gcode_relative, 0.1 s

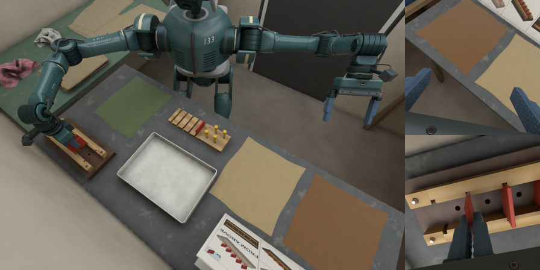R 523 -437 892, 0 0 -100, -49 -87 0, 5. L 422 520 1050, 67 0 -74, 0 -100 0, 110. Base. Camera 815 136 1576, -49 -9 -87, -12 99 -4

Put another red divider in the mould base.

T1 G91 G1 X0.0 Y-0.1 Z-2.1 A0.0 B0.0 C0.0 S0.0
